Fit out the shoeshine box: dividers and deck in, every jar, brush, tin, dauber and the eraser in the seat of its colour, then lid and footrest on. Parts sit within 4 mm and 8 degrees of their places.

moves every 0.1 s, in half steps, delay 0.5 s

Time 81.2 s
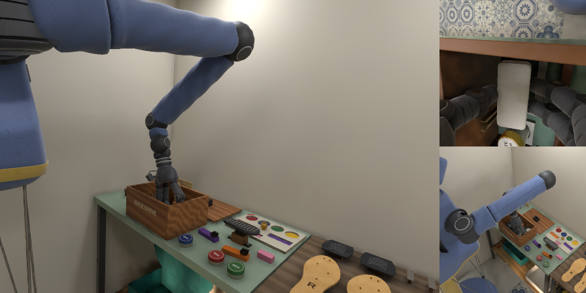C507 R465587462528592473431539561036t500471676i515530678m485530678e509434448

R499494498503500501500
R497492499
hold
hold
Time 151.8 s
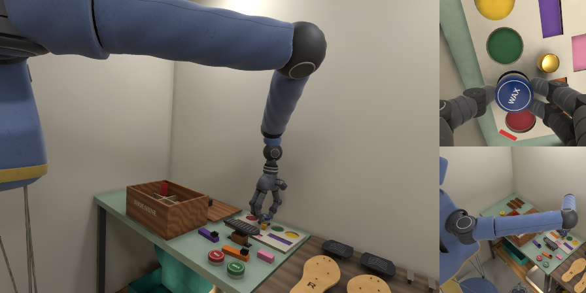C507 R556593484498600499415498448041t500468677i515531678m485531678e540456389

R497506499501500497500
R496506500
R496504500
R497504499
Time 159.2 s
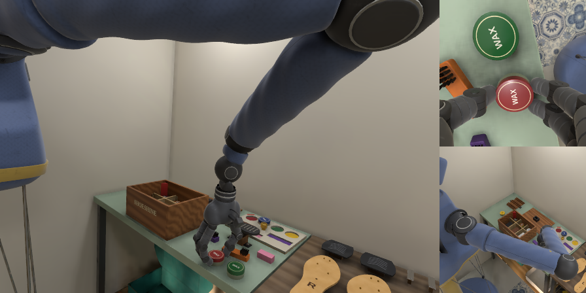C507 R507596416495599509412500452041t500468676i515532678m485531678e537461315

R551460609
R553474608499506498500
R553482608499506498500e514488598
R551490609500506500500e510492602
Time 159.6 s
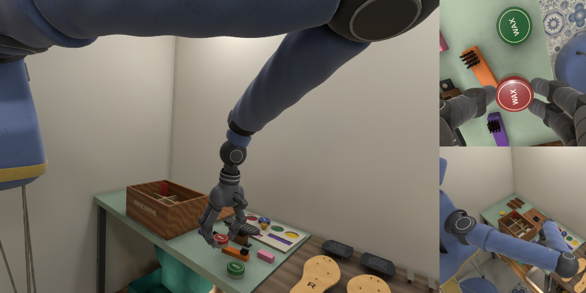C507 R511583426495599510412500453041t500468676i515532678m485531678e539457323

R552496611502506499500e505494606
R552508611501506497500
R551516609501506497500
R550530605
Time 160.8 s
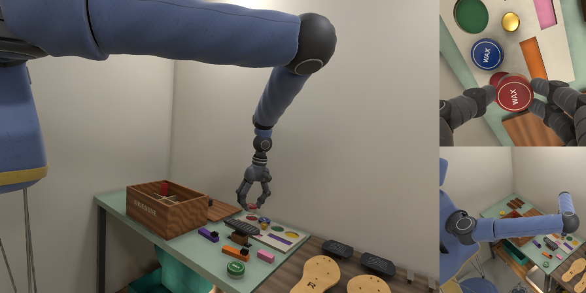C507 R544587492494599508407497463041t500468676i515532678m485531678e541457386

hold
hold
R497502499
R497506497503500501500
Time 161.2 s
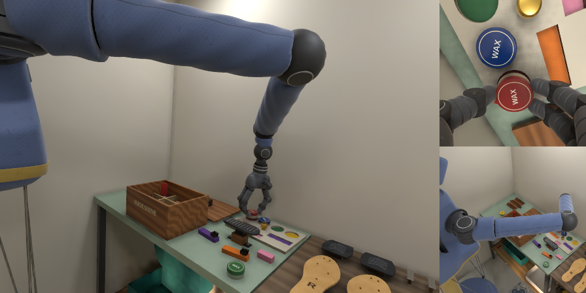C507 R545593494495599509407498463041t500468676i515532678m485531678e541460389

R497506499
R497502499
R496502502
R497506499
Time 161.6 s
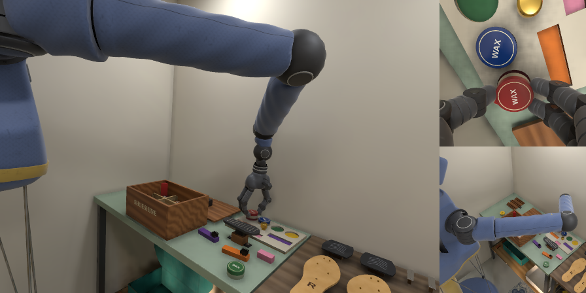C507 R545593494495599509407499463041t500468676i515532678m485531678e541460389

R497504499
hold
R497496499
hold
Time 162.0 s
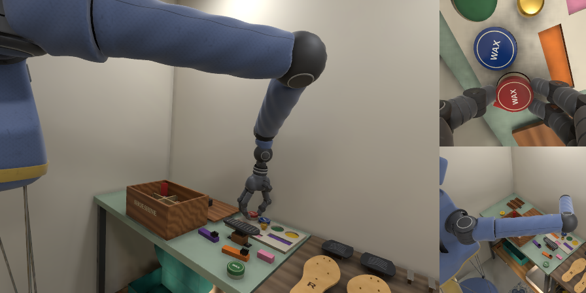C507 R545595494494599510407498463041t500468676i515532678m485531678e541461388

hold
hold
hold
hold
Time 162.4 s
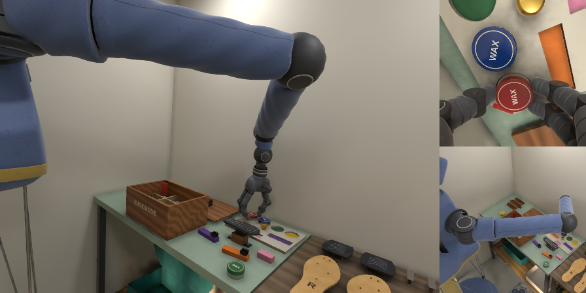C507 R545596494494599510407498463041t500468676i515531677m485531678e541462388

Rt500504499i500497500m500496499
Rt500501500i500499500m500499500
Rt500499500i500502500m500502500
Rt500497500i500503500m500503500
Ri500503500m500503500
hold
Ri500502500
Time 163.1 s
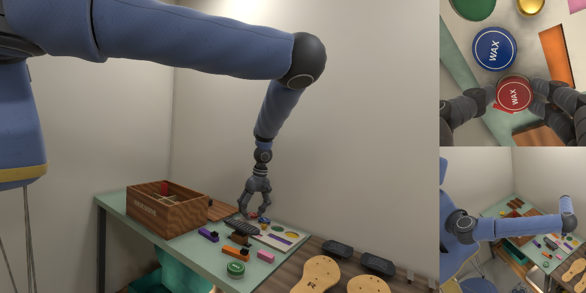C507 R545596494494599510407498463041t500468676i515532678m485531678e541462388

hold
R497490499t500496500i500506500m500505500
R498478501t500495500i500507500
R496458495i500504500
R491438484
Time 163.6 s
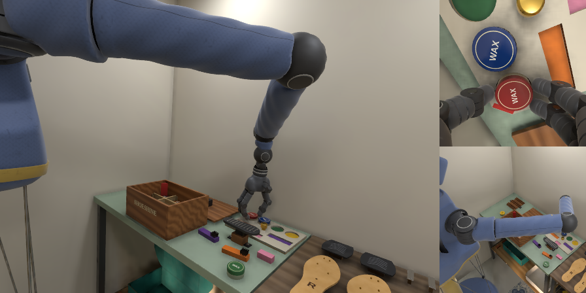C507 R545596494494599510407498463048t500464676i515535678m485535678e541462388

R485430459499498498500
R477434427497496499500
R470448400496496500500e510472409
R465462384495496498500e507478402
R462476377495494498500e503488397
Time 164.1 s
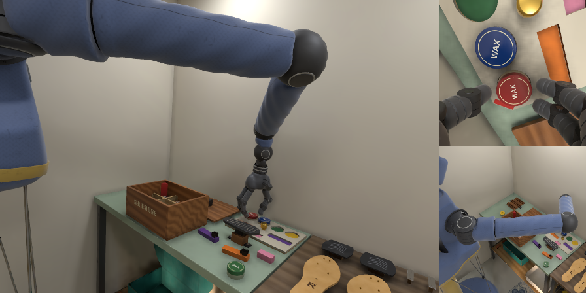C507 R545590493495599510407499463057t500460676i515540678m485539678e541458384

R462486377495494498500e499494399
R462496375493494499500
R462500375493494499500
R463508373493494499500
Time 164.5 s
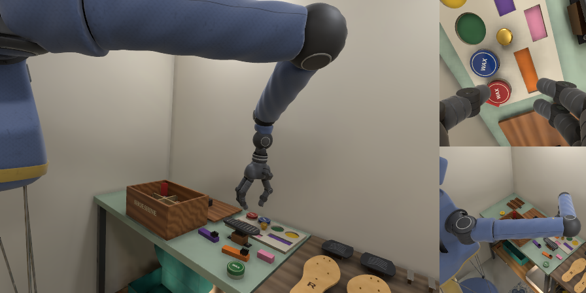C507 R540578477496600509408500461058t500460676i515540678m485539678e543452365

R464510374494494500500e483512397
R462514375494494500500
R462520377495496498500
R466524386495496498500
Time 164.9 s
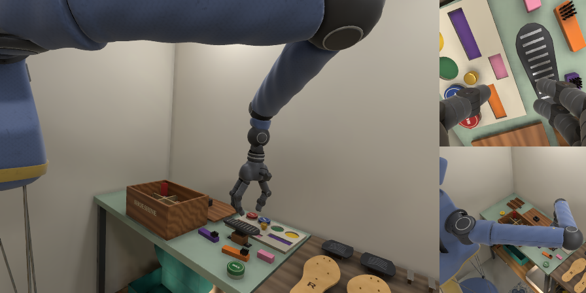C507 R533576451498600506410501457058t500460676i515540678m485539678e543451343

R470524402496496500500
R479524427
R486522456
R491514478
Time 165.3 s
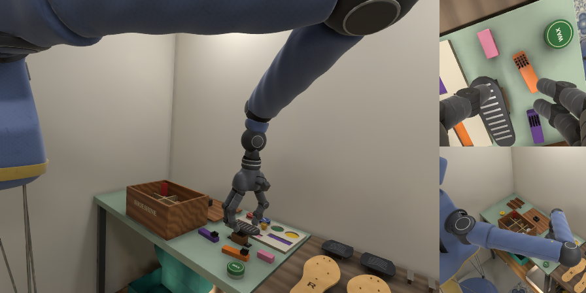C507 R525579424499600503411500454058t500460676i515540678m485539678e538455320

R495504493
hold
hold
hold
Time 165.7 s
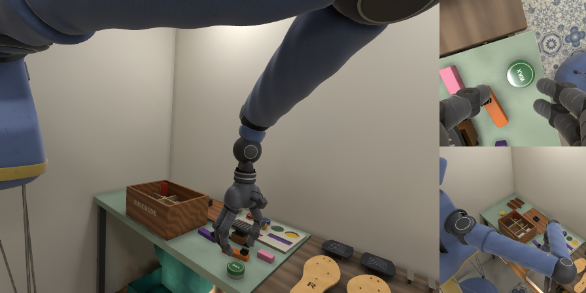C507 R521585405500600501412500452058t500460676i515540678m485539678e533459306

R497506499
R498514501
R498528501
R497536499
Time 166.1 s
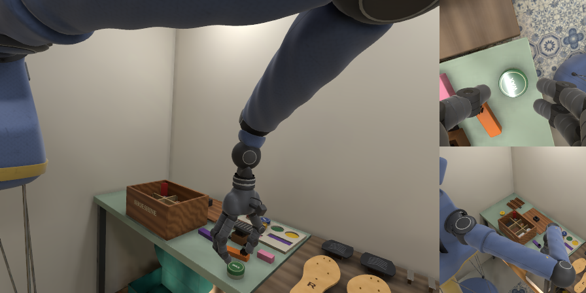C507 R520586404499600500412500452058t500460676i515540678m485539678e533459305

R497534499e505502513
R497524499e503500507
R498516501
R497512499
R497506499
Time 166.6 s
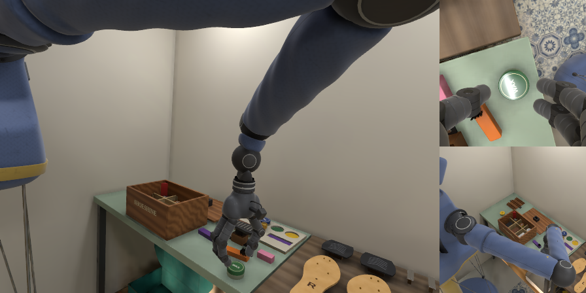C507 R520591404499600500412499452058t500460676i515540678m485539678e534461307

hold
hold
Rt500504500i500497500m500496500
Rt500512500i500489500m500488500
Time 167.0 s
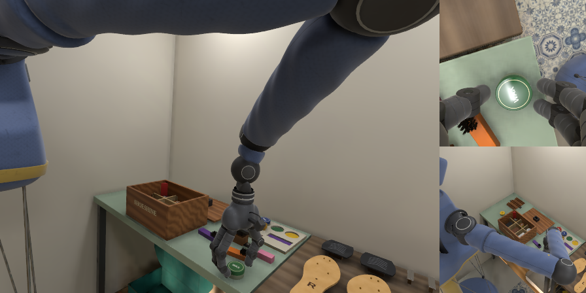C507 R520596404499600500412499452058t500460676i515540678m485539678e534461309

Rm500488500
Rt500505500i500490500m500495500
Rt500499500i500501501m500501500
Rt500504499i500499500m500496499
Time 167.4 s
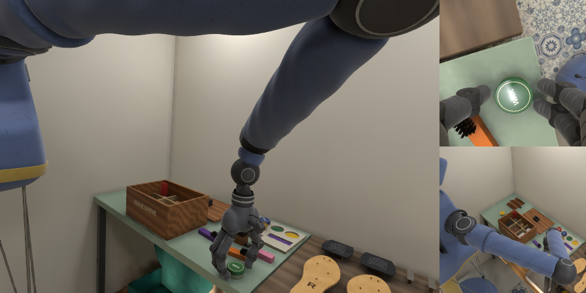C507 R520597404499600500412500452058t500460676i515540678m485539678e534461309

Rt500508498i500497499m500493498
Rt500511497i500494498m500491498
hold
hold
R496486502
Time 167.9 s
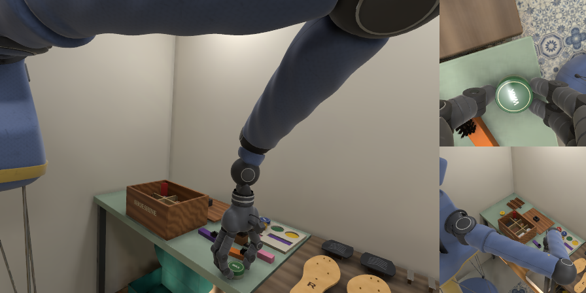C507 R520597404499600500412500452042t500467677i515532678m485532678e534461309

R499472503499498498500
R508452514499496498500
R518436529500492500500
R536430556500486500500
R549436577500480500500e520470559
R560448592498476501500
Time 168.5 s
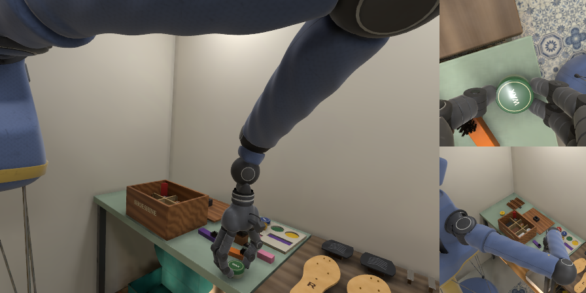C507 R520595404500600500413500451040t500469676i515531678m485532678e534460309

R564460597497474499500
R564472597499474498500
R564480599502472499500e518482596
R564490597500472500500e516484602
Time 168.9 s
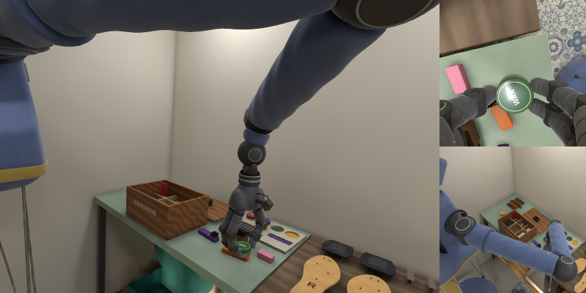C507 R526584412500600501417500445040t500469676i515531678m485532678e535458311

R564496599499472498500e513488605
R564508599501472497500e508496605
R564516599501472497500
R562528593501476497500
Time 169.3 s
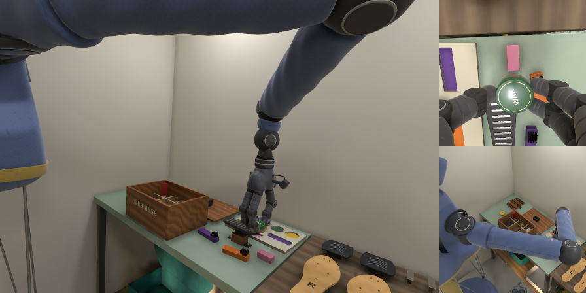C507 R542576435499600500431499428040t500469676i515531678m485532678e541451335

R558540589502478499500
R543550569502482499500
R531554548501488497500
R514546524503494497500e495528541
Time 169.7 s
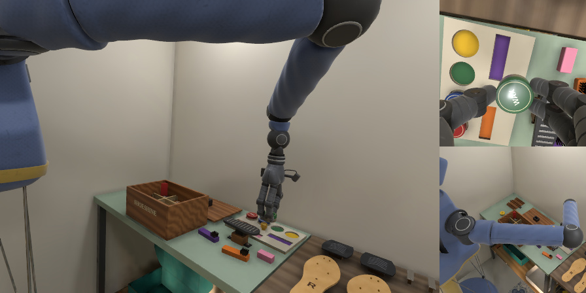C507 R555578454499600499445499417040t500469676i515531678m485532678e543449353

R505530507503496497500e499518518
R499512498
R497504497
hold
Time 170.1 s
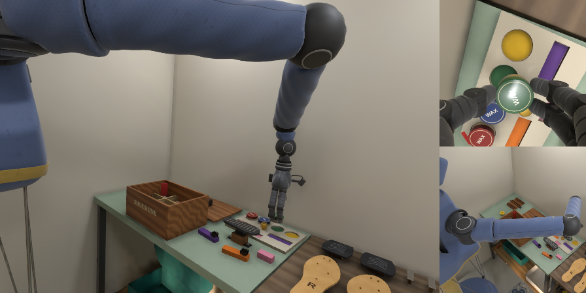C507 R567589472498600498459498409040t500469676i515531678m485532678e542454378

hold
R497500499
R497504499
R497506499
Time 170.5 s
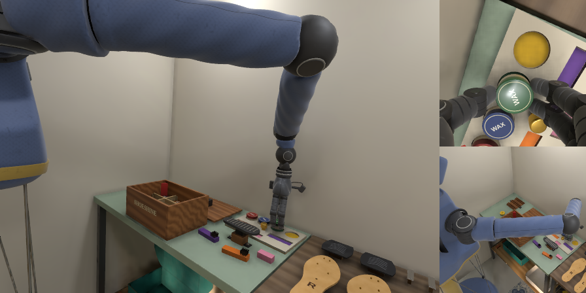C507 R568593473499600499461499408040t500469676i515531678m485532678e542456380

R498504501
R498502501
R496504500
R496504500
hold
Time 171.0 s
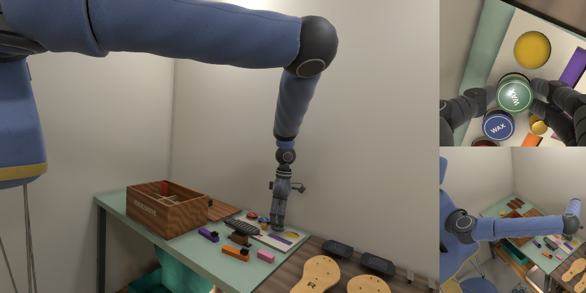C507 R568594473499600500460499408040t500469676i515531678m485532678e542457380

R497496499
hold
hold
hold
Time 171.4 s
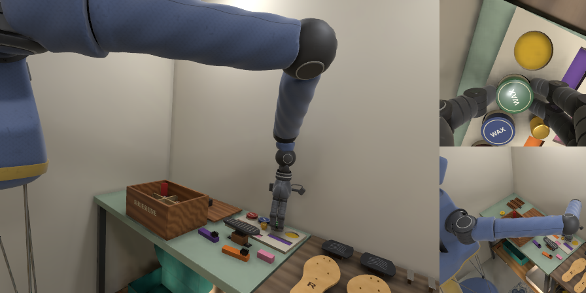C507 R568596473499600500460499408040t500469676i515531678m485532678e542458381

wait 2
Rt500508498m500492498
Rt500504499i500498499m500496499
Rt500499500i500501500m500501500
Rt500498500i500502500m500502500
Rt500497500i500503500m500503500
Rt500497500i500503500m500503500
Rt500498500i500502500
hold
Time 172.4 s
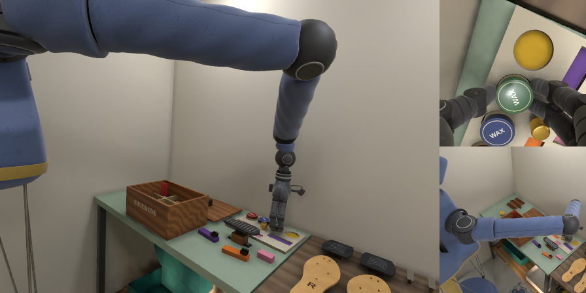C507 R568596473499600500460499408041t500468676i515531678m485532678e542458381

Rt500499500i500501500m500502500
R498488501t500495500i500504500m500504500
R498476501
R488462503
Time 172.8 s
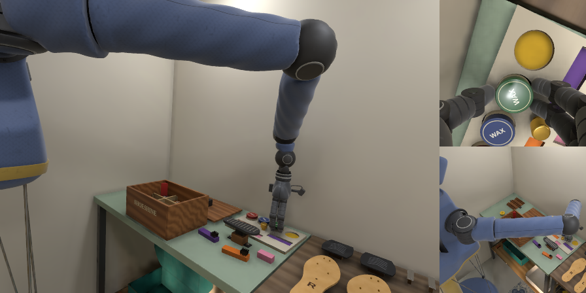C507 R568596473499600500460499408049t500464676i515535678m485536678e542458381

R475454508
R449450519
R423450529
R403454538
R394458541e494482533
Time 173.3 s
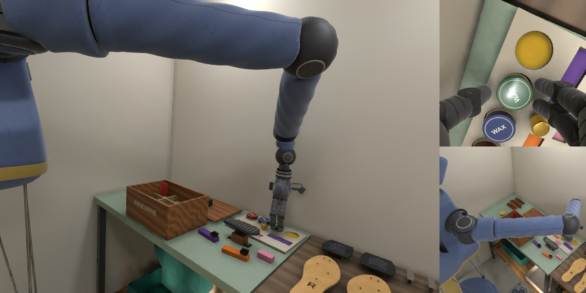C507 R567592474500600500460500408056t500460676i515538678m485539678e542456380

R391460545e491480542
R390462543
R386466543499498503500
R386466545
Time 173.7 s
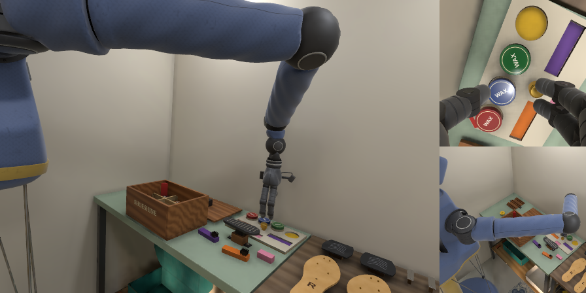C507 R556584478500600500460500408057t500460676i515539678m485539678e542453380

R386468545e485490558
R386472545
R386472545
R386474545500498500500e478496567
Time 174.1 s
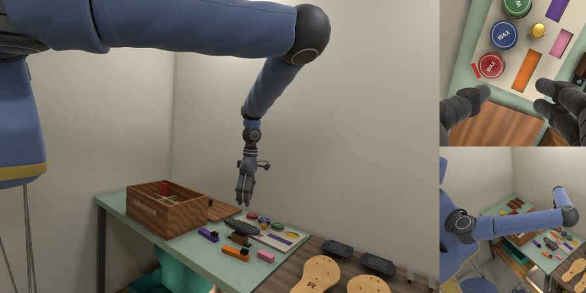C507 R530575488500600500461500408057t500460676i515539678m485539678e540448389

R385476545e469466578
R385478547e461458585
R385480547e462474581
R384484543501498502500
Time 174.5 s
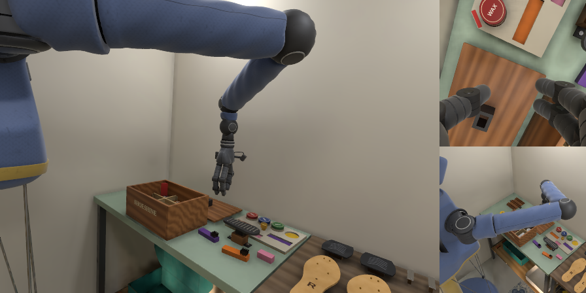C507 R509570497500600500461499408057t500460676i515539678m485539678e538446398

R384486543
R384488543
R383492546e445506587
R385496545500498500500e441504587
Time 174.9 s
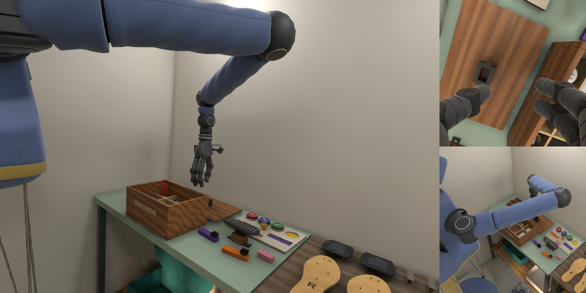C507 R485566506500600500462500408057t500460676i515539678m485539678e531440415

R383500546e429480590
R382506544e424478588
R384512543e426500582
R387524542e427528580
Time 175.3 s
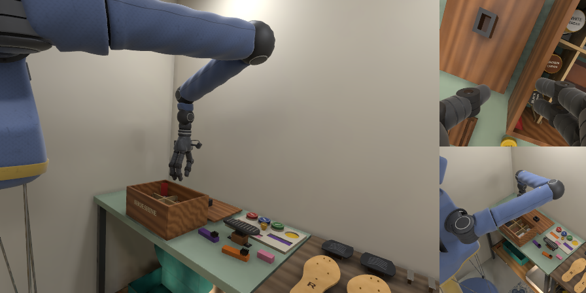C507 R461564516500600500462500407057t500460676i515539678m485539678e522439432

R396540541e429542575
R401556538
R423566527502498499500
R449568517
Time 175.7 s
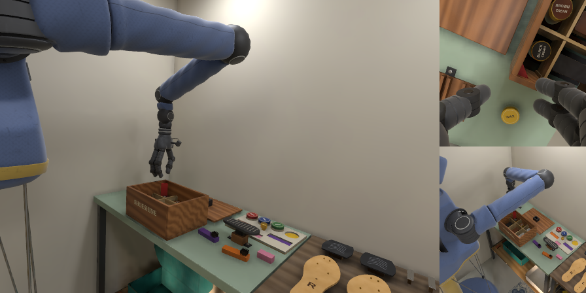C507 R434565527500600499463500407057t500460676i515539678m485539678e503436456

R473558507
R488540503
R497520499
hold
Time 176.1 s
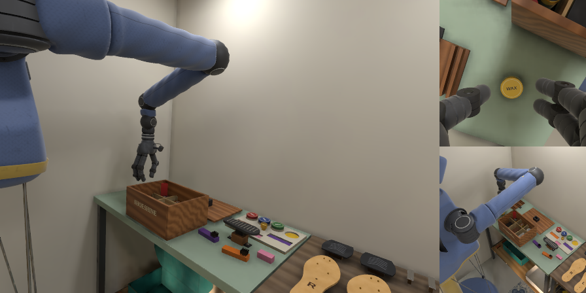C507 R415575534500600499463499407057t500460676i515539678m485539678e491443468

hold
hold
R498506501
R498516501
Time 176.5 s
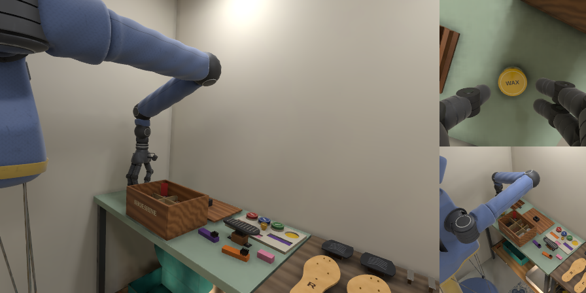C507 R411586536500600500464500407057t500460676i515539678m485539678e485452474

R498528501
R499536503
R496534502e496522506
R496526500
R497518499
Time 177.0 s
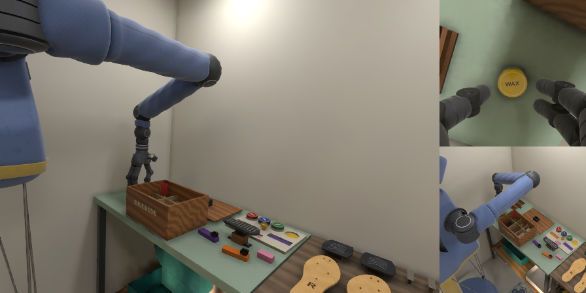C507 R411587536500600500464500407057t500460676i515539678m485539678e485453474

R497514499
R498508501
hold
hold
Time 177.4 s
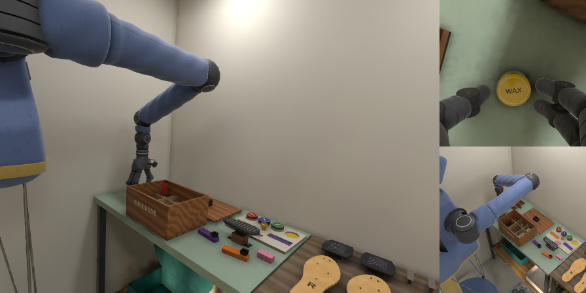C507 R411594536500600500464500407057t500460676i515539678m485539678e484458475

Rt500504500i500496500m500495500
Rt500512500i500489500m500488500
Rt500512500i500489500m500488500
Rt500502499i500499500m500498499
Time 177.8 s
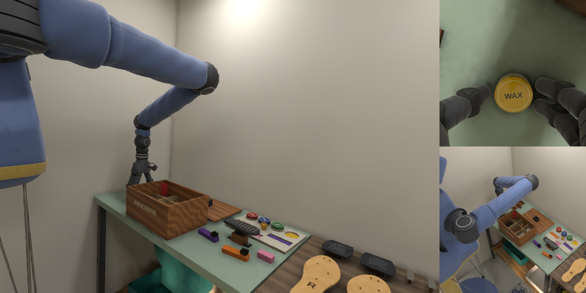C507 R411598536500600500464500407057t500460676i515539678m485539678e483460475

Rt500503498i500498499m500498498
R497498499t500507497i500495498m500495498
hold
Rt500508499i500494499m500494499
